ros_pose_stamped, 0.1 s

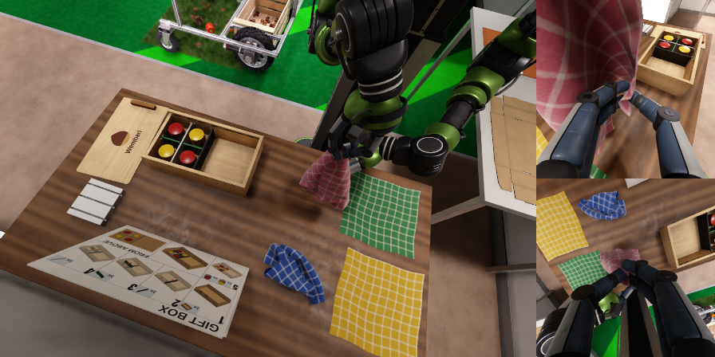R 478 -96 399, 15 -7 -99, -24 -97 4, 0, tips 0 -5 145, 12 3 146, -12 4 147. L 423 -94 232, 48 -72 -49, -86 -50 -9, 0, tips 0 7 146, 12 -3 148, -12 -2 147. Base. Camera 777 -179 813, -41 -8 -91, -34 94 7
right_pose: {position: {x: 0.4779, y: -0.0959, z: 0.3994}, orientation: {x: 0.990, y: -0.118, z: 0.077, w: 0.028}}
right_gripper: {position: 0.0000}
right_thumb: {thumb_x: 0.0000, thumb_y: -0.0049, thumb_z: 0.1449}
right_index: {index_x: 0.0115, index_y: 0.0027, index_z: 0.1459}
right_middle: {middle_x: -0.0115, middle_y: 0.0039, middle_z: 0.1470}
left_pose: {position: {x: 0.4226, y: -0.0937, z: 0.2319}, orientation: {x: 0.738, y: -0.450, z: 0.455, w: 0.214}}
left_gripper: {position: 0.0000}
left_thumb: {thumb_x: 0.0000, thumb_y: 0.0069, thumb_z: 0.1461}
left_index: {index_x: 0.0115, index_y: -0.0032, index_z: 0.1479}
left_middle: {middle_x: -0.0115, middle_y: -0.0025, middle_z: 0.1473}
base: {forward: 0.0000, left: 0.0000, turn_left: 0.000}

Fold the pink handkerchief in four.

right_pose: {position: {x: 0.4820, y: -0.1189, z: 0.3938}, orientation: {x: 0.983, y: -0.166, z: 0.074, w: 0.022}}
right_thumb: {thumb_x: 0.0000, thumb_y: 0.0100, thumb_z: 0.1371}
right_index: {index_x: 0.0115, index_y: -0.0081, index_z: 0.1407}
right_middle: {middle_x: -0.0115, middle_y: -0.0089, middle_z: 0.1405}
left_pose: {position: {x: 0.4267, y: -0.0746, z: 0.2358}, orientation: {x: 0.744, y: -0.466, z: 0.451, w: 0.163}}
left_thumb: {thumb_x: 0.0000, thumb_y: -0.0108, thumb_z: 0.1376}
left_index: {index_x: 0.0115, index_y: 0.0111, index_z: 0.1414}
left_middle: {middle_x: -0.0115, middle_y: 0.0108, middle_z: 0.1412}
base: {forward: 0.0000, left: 0.0001, turn_left: 0.000}
